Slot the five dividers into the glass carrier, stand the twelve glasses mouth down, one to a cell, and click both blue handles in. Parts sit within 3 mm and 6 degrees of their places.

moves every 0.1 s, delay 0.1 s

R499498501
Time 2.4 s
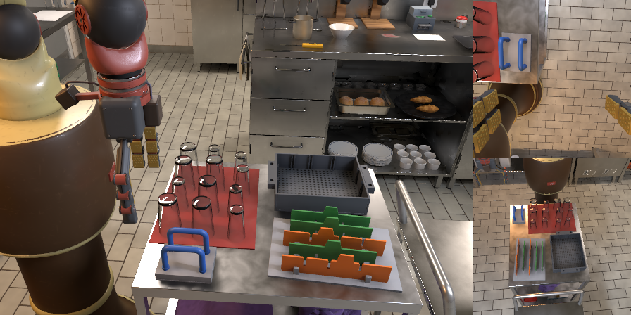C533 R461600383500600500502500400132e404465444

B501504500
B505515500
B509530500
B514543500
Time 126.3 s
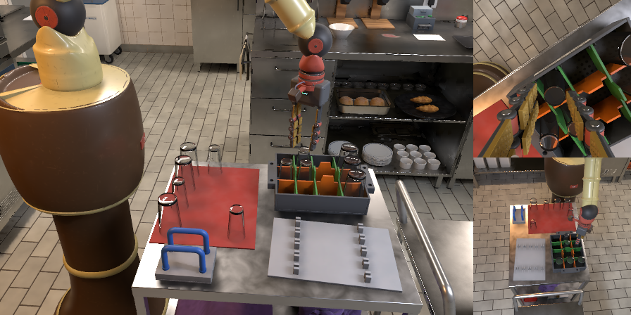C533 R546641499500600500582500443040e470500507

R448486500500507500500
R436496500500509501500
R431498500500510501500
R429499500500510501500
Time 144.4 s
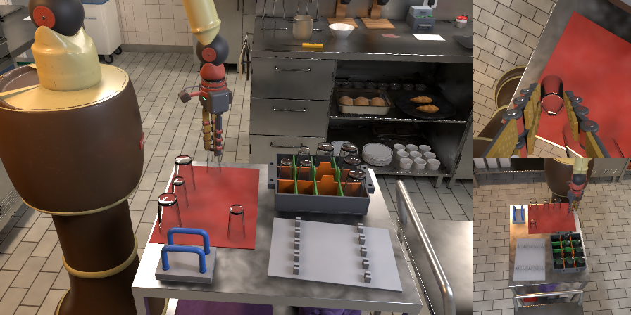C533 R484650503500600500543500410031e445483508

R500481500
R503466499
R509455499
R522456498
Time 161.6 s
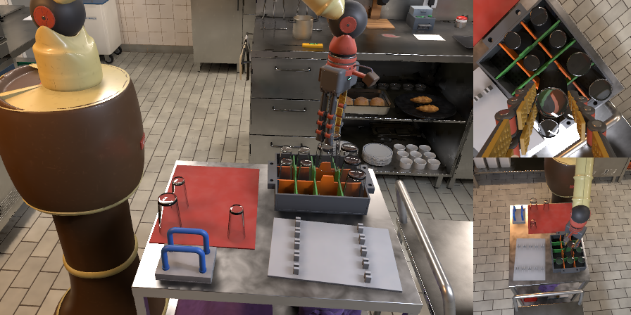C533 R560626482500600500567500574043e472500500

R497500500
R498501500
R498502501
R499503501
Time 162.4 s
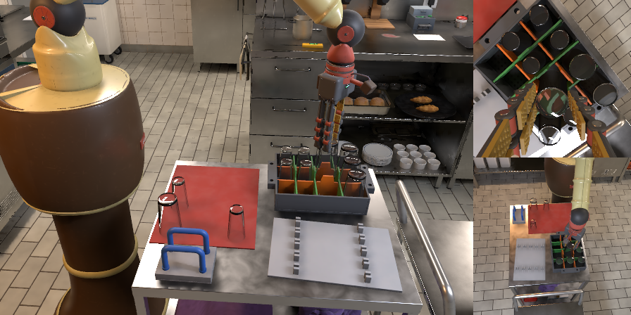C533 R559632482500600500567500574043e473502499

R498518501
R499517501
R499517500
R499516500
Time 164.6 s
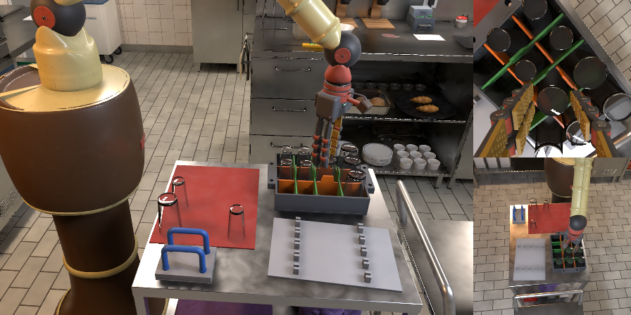C533 R559642482500600500567500574050e476508499

R475477482500505500500
R463490472501507500500
R452500464501508500500
R448503459500509500500
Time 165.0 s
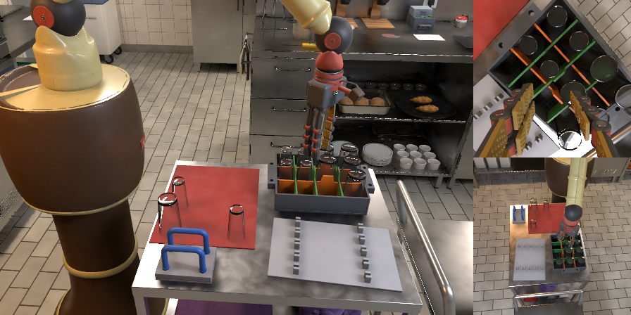C533 R550634475501600500571500570050e468499495

R445505458499510501500
R445506459499511501500
R445505459500511501500
R446505460500510501500
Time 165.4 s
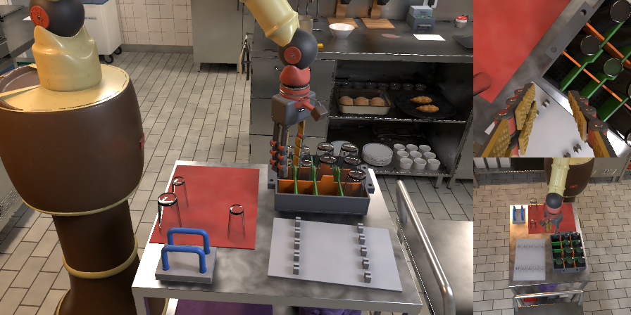C533 R528636458501600500580499559045e458492487

R450504463499509501500
R455504467499508501500
R464503474499506501500
R473502481499505501500
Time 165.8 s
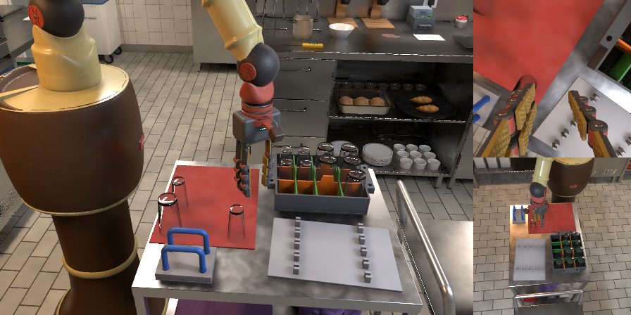C533 R508638442501600501588499548045e449489478

R483500488499503501500
R489499493500502501500
R493499496
R496499498499501500500
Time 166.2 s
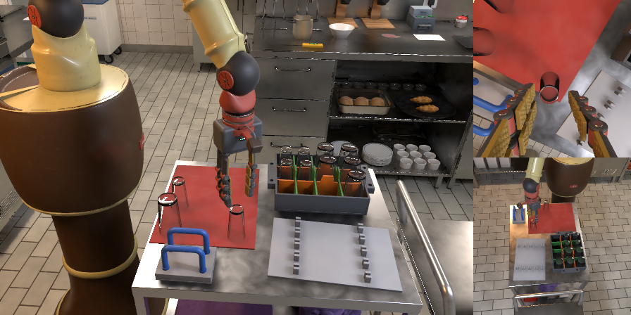C533 R500639436500600501590500543045e445489474

R497498500
hold
R499498501500500500500
hold
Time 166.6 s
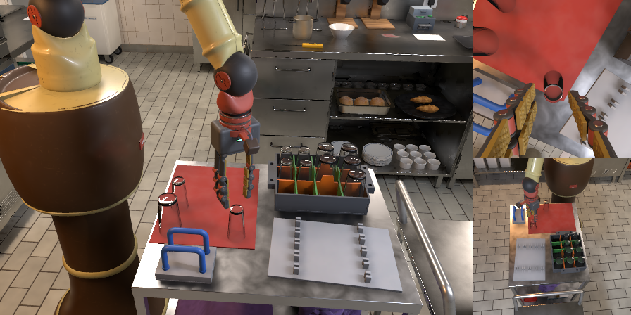C533 R499639435500600500590500543045e444489474

hold
R500503501
R500510502
R500517502
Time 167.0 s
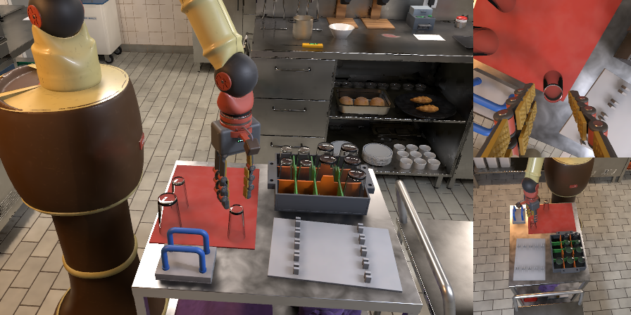C533 R499640435500600500590500543045e445489474

R499520502
R499517501
R499511501500500499481
R499504501
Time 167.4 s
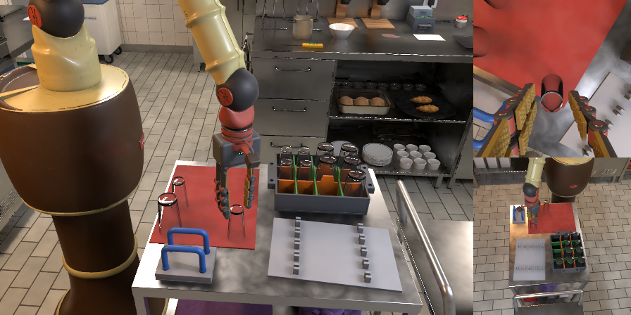C533 R499648435500600500590500543045e448494472

R498501501
hold
R499499501
hold
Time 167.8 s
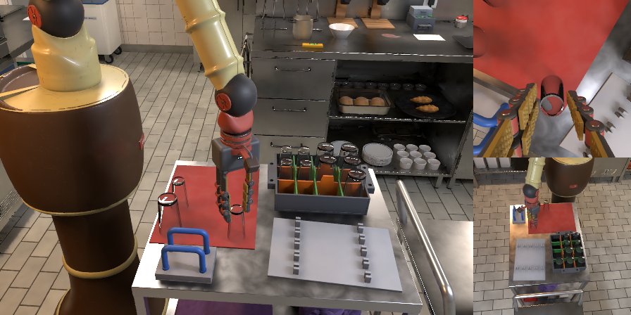C533 R499650435500600500590499543037e449495471

hold
hold
hold
R499492501500500500490
R500483501
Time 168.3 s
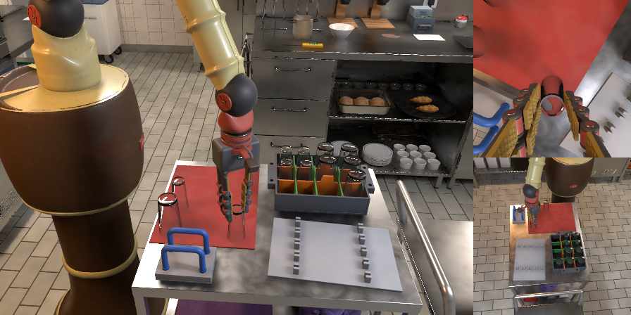C533 R499650435500600500590500543032e449495471

R501467502
R503457505
R513459511
R524470520
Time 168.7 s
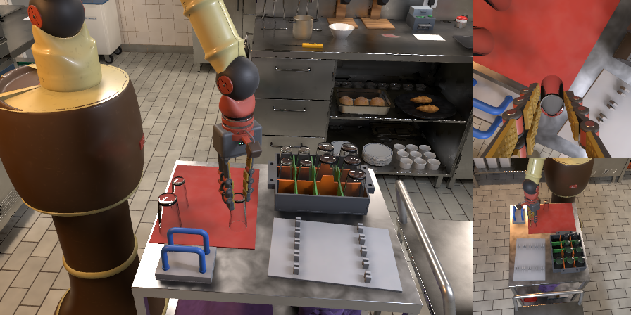C533 R500639436501600500590499543032e445488475

R539483528
R549493535
R554497539
R553497540
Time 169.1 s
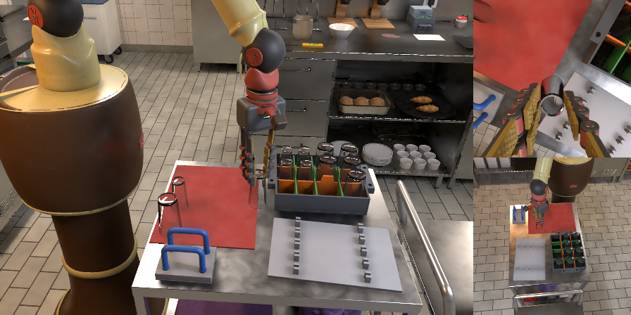C533 R515631446499600500590501543032e450487482

R548496537
R543496533
R535497527
R527499520
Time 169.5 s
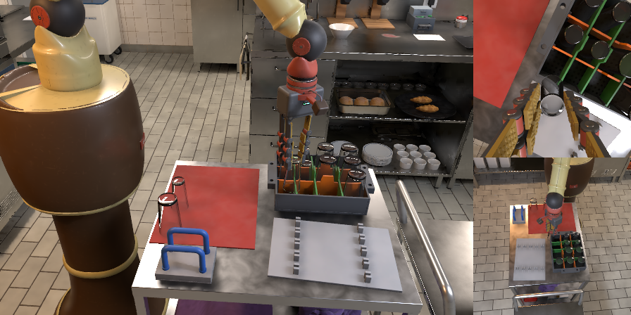C533 R536631461499600500590501543032e460493489

R516502513
R508504507
R502504503
R500503501
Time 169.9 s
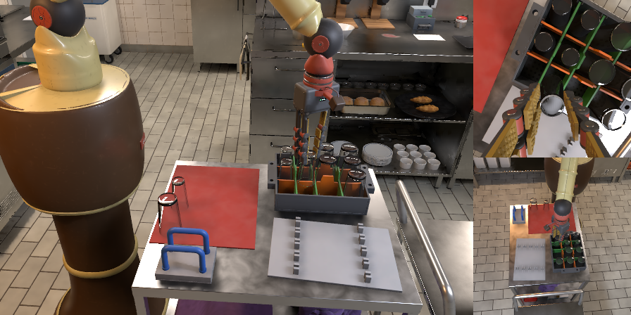C533 R544632467500600500590500543032e465496492

hold
hold
hold
R498499501
R498501501
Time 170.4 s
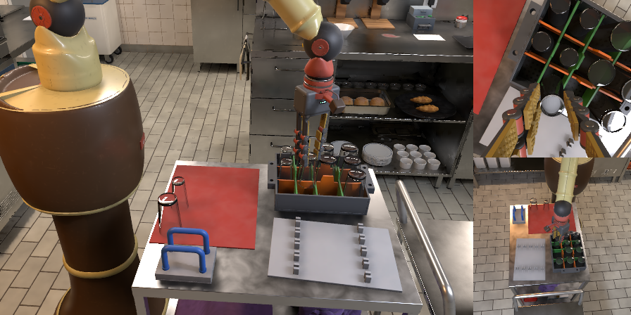C533 R545634467500600501590500543032e466497491

R498503500
R499505500
R499510501
R499514501
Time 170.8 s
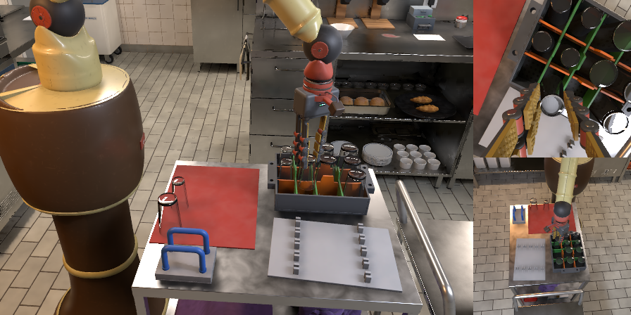C533 R544635467500600501590500543032e466498491

R498517501
R499518501
R498519501
R499517501
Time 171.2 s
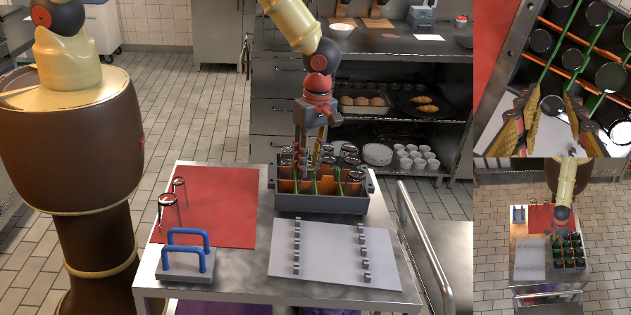C533 R544643467500600501590500543032e469503490

R498511501
R498505501
R499500501
hold
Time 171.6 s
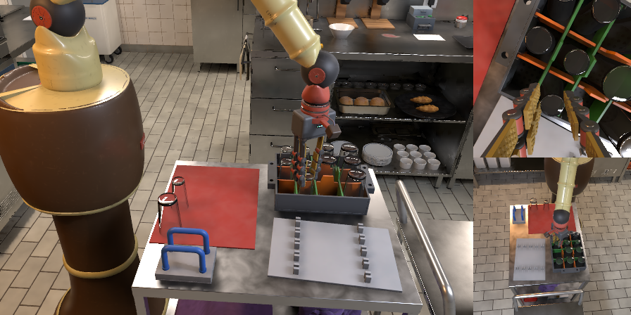C533 R544649467500600501590500543032e471506490

hold
R499499501500500500514
R499498501500500500508
hold
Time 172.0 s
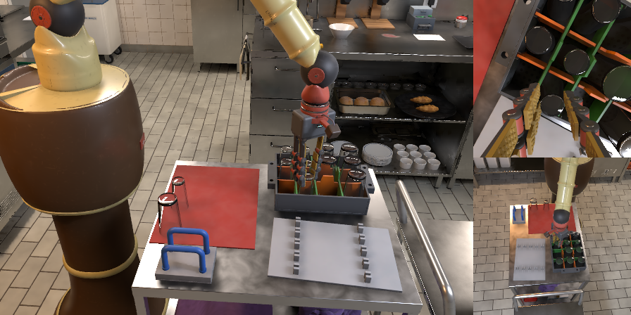C533 R544649467500600500590500543032e471506490

hold
hold
hold
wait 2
R499491501
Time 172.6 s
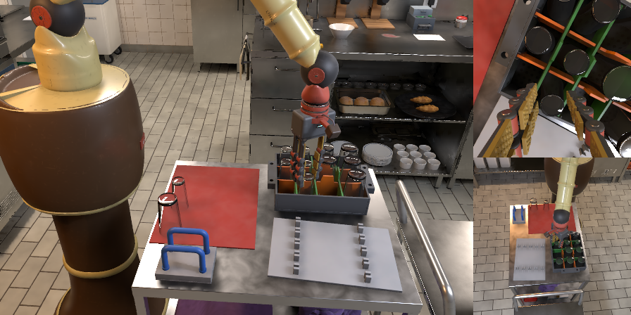C533 R544649467500600500590500543040e471506490

R498483501
R493472499
R484468497500501500517
R469473491
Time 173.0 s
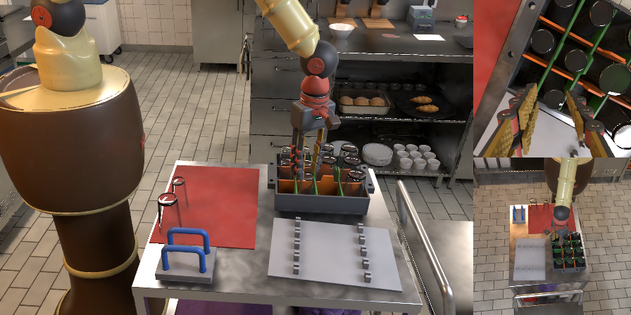C533 R543642466500600500590500543040e468502490

R454485487500502501500
R442495483500502501500
R438498481500503501500
R435499481500503501500
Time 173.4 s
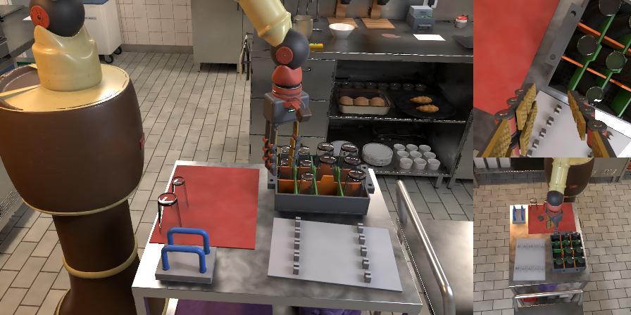C533 R524636460501600500592499540047e457491488

R434499481500503501500
R434499481500503501500
R434499481499503501500
R435499481499502501500
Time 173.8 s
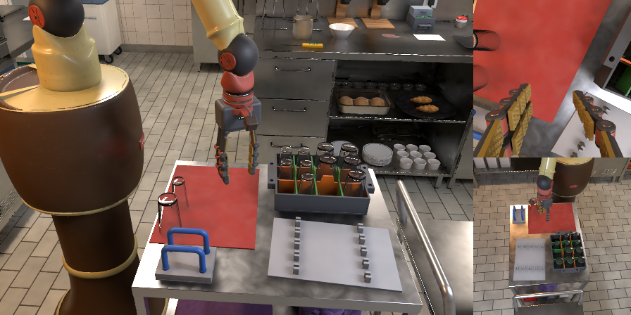C533 R497636452501600501593499536057e444484484

R435499481500502501500
R440498482500503501500
R446499485
R458499488499502501500
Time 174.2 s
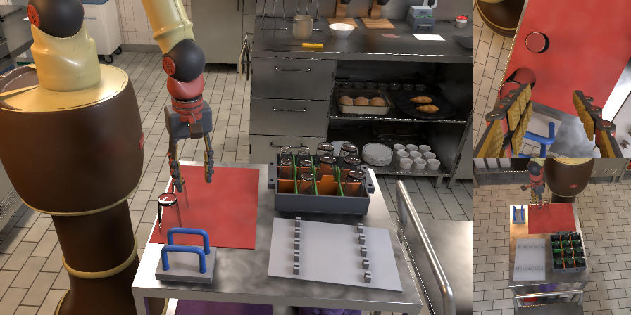C533 R472636444501600501595499532057e430479480

R468499491
R479499494
R486499497
R492498499500501501500
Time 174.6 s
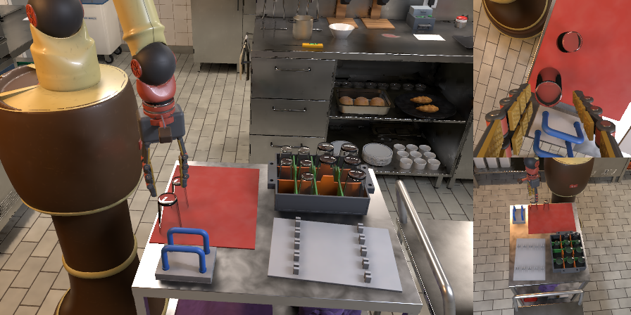C533 R460637441501600500595499531057e423477478

R495498499
hold
hold
hold
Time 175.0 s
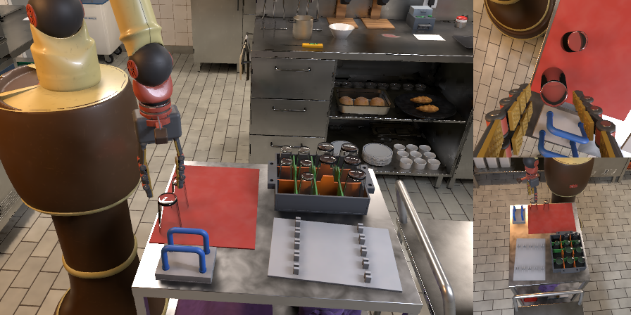C533 R459637440500600500595500530057e422477478

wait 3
R499499502
hold
hold
R499498501
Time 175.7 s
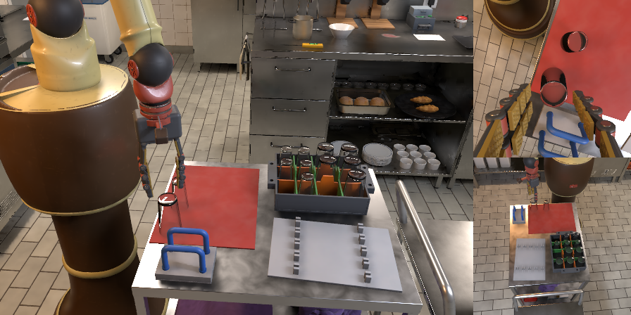C533 R459637440500600500595500530057e423477478

hold
R500501501
R500506501
R501513501
R501518500
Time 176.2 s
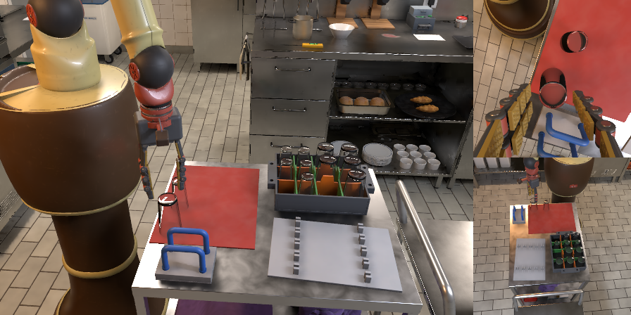C533 R459639440500600500595500530057e423477477

R500518500
R499514501
R498508502499500500482
R499503501
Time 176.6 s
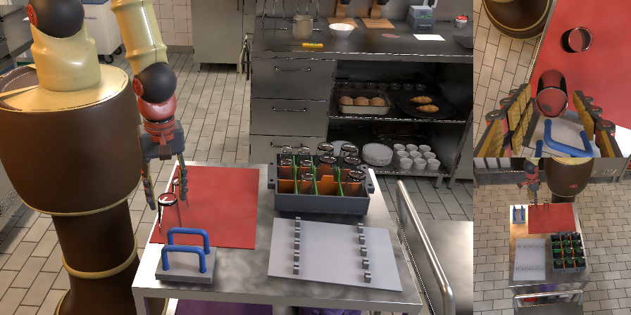C533 R460646440500600501595500530057e427482473

R499500501
hold
R499499501
hold
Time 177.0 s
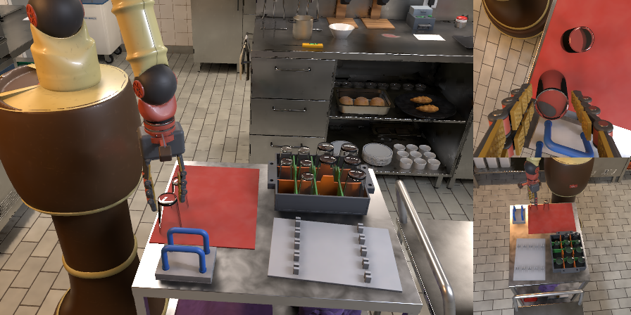C533 R460647440500600500595500530050e428483473

hold
hold
hold
R499491501
R499482501500500499490
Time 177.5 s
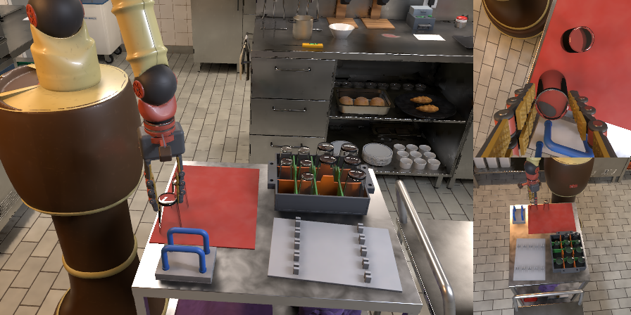C533 R460647440500600500595500530045e428483473

R501467501
R505457503500499500500
R517457506500497501500
R531466509500495501500
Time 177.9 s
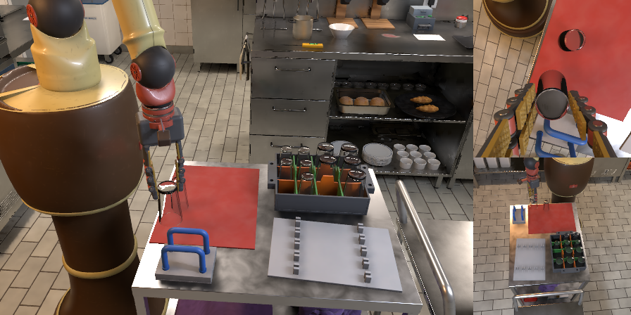C533 R461636440501600499595500531045e423476479

R548478513501492500500
R560486515501491500500
R564490517501490499500
R564490518500490499500
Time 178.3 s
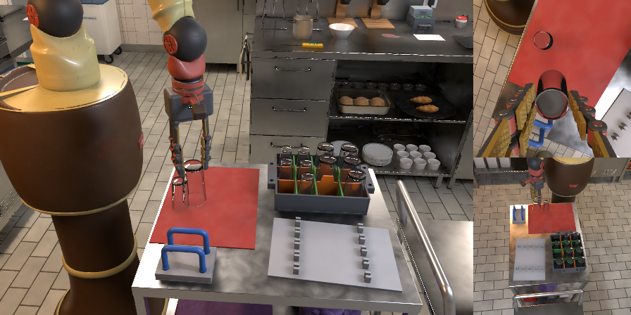C533 R478626445499600500592501540044e428474485

R563489518500490498500
R563489519500490499500
R564489518500490499500
R565489518500490499500
